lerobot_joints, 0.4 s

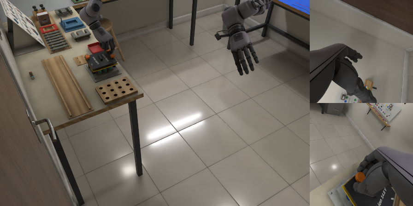R joints -30 44 94 85 -56 -92, 214 -414 898, 1 -1 -100, 30 95 0, 28, tips 15 25 124, 22 68 126, 5 69 125, -11 40 66, -27 38 59. L joints -10 20 122 159 57 -169, 480 332 1119, 34 53 -78, -92 2 -39, 96, tips 15 12 123, 26 -105 124, 5 -106 125, -16 -106 122, -40 -102 103. Torso joints 698. Base. Camera 1427 305 1778, -68 -25 -69, -32 95 -2
{"right_j1.pos": -29.5, "right_j2.pos": 43.9, "right_j3.pos": 93.7, "right_j4.pos": 84.7, "right_j5.pos": -56.1, "right_j6.pos": -91.9, "right_grip.pos": 29, "right_thumb_x.pos": 14.8, "right_thumb_y.pos": 25.3, "right_thumb_z.pos": 124.2, "right_index_x.pos": 22.4, "right_index_y.pos": 68.3, "right_index_z.pos": 125.9, "right_middle_x.pos": 5.0, "right_middle_y.pos": 68.6, "right_middle_z.pos": 125.1, "right_ring_x.pos": -11.3, "right_ring_y.pos": 39.9, "right_ring_z.pos": 65.8, "right_little_x.pos": -27.1, "right_little_y.pos": 38.0, "right_little_z.pos": 59.0, "left_j1.pos": -10.0, "left_j2.pos": 19.8, "left_j3.pos": 122.2, "left_j4.pos": 158.6, "left_j5.pos": 56.6, "left_j6.pos": -169.4, "left_grip.pos": 100, "left_thumb_x.pos": 15.0, "left_thumb_y.pos": 12.0, "left_thumb_z.pos": 123.1, "left_index_x.pos": 25.9, "left_index_y.pos": -105.4, "left_index_z.pos": 124.4, "left_middle_x.pos": 5.0, "left_middle_y.pos": -106.2, "left_middle_z.pos": 125.3, "left_ring_x.pos": -16.1, "left_ring_y.pos": -106.3, "left_ring_z.pos": 121.7, "left_little_x.pos": -39.7, "left_little_y.pos": -102.0, "left_little_z.pos": 103.2, "t1.pos": 698.4, "forward.pos": 0.0, "left.pos": 0.0, "turn_left.pos": 0.0}

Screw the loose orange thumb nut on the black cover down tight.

{"right_j1.pos": -13.1, "right_j2.pos": 33.4, "right_j3.pos": 86.1, "right_j4.pos": 63.7, "right_j5.pos": -95.8, "right_j6.pos": -127.8, "right_grip.pos": 29, "right_thumb_x.pos": 14.8, "right_thumb_y.pos": 25.4, "right_thumb_z.pos": 124.2, "right_index_x.pos": 22.1, "right_index_y.pos": 67.7, "right_index_z.pos": 125.9, "right_middle_x.pos": 5.0, "right_middle_y.pos": 67.9, "right_middle_z.pos": 125.1, "right_ring_x.pos": -11.3, "right_ring_y.pos": 39.9, "right_ring_z.pos": 65.9, "right_little_x.pos": -27.1, "right_little_y.pos": 38.0, "right_little_z.pos": 59.1, "left_j1.pos": -10.0, "left_j2.pos": 19.9, "left_j3.pos": 122.2, "left_j4.pos": 158.7, "left_j5.pos": 56.6, "left_j6.pos": -169.3, "left_grip.pos": 100, "left_thumb_x.pos": 15.0, "left_thumb_y.pos": 11.9, "left_thumb_z.pos": 123.1, "left_index_x.pos": 25.9, "left_index_y.pos": -105.4, "left_index_z.pos": 124.4, "left_middle_x.pos": 5.0, "left_middle_y.pos": -106.2, "left_middle_z.pos": 125.3, "left_ring_x.pos": -16.1, "left_ring_y.pos": -106.3, "left_ring_z.pos": 121.7, "left_little_x.pos": -39.7, "left_little_y.pos": -102.0, "left_little_z.pos": 103.2, "t1.pos": 698.5, "forward.pos": 0.0, "left.pos": 0.0, "turn_left.pos": 0.0}
